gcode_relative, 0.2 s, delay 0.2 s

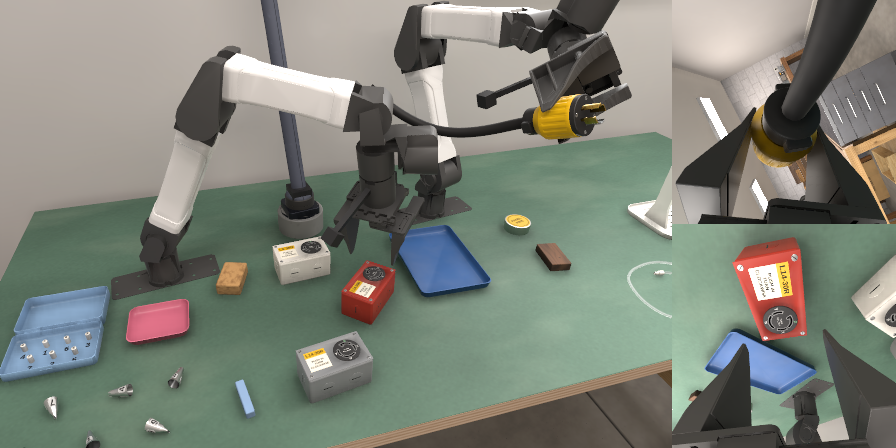R 272 38 101, -11 17 -98, -77 -64 -3, 75. L 402 238 354, 81 -55 -18, 21 57 -80, 54. Camera 851 -271 594, -77 32 -55, 39 92 -1

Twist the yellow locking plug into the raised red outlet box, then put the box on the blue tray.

T1 G91 G1 X-0.3 Y0.5 Z-22.3 A0.0 B0.1 C-0.7 S75.0
T2 G91 G1 X0.0 Y0.0 Z0.0 A0.0 B0.0 C0.0 S44.2
